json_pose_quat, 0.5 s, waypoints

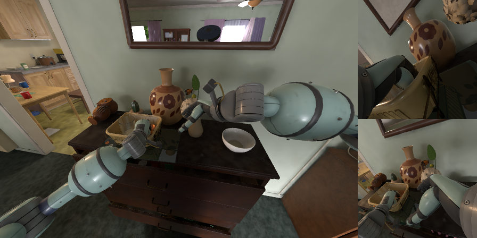R 484 -65 223, 19 67 -72, 96 -27 0, 87, tips 15 -4 124, 21 98 126, 4 98 126, -13 98 121. L 638 96 66, 58 1 -81, -81 -1 -58, 0, tips 15 -39 124, 23 -53 125, 6 -54 125, -10 -42 56. Camera 138 -10 458, 83 -9 -54, -11 -99 0
{"right": {"position": [0.484, -0.065, 0.223], "rotation": [0.227, -0.740, -0.558, -0.300], "gripper": 0.087, "thumb": [0.015, -0.004, 0.124], "index": [0.021, 0.098, 0.126], "middle": [0.004, 0.098, 0.126], "ring": [-0.013, 0.098, 0.121]}, "left": {"position": [0.638, 0.096, 0.066], "rotation": [0.217, -0.679, 0.668, -0.215], "gripper": 0.000, "thumb": [0.015, -0.039, 0.124], "index": [0.023, -0.053, 0.125], "middle": [0.006, -0.054, 0.125], "ring": [-0.010, -0.042, 0.056]}}

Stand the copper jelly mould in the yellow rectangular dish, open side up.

{"right": {"thumb": [0.015, -0.005, 0.124], "ring": [-0.013, 0.099, 0.121]}, "left": {"position": [0.637, 0.096, 0.059], "thumb": [0.017, -0.057, 0.116], "index": [0.021, -0.044, 0.121], "middle": [0.005, -0.045, 0.120]}}
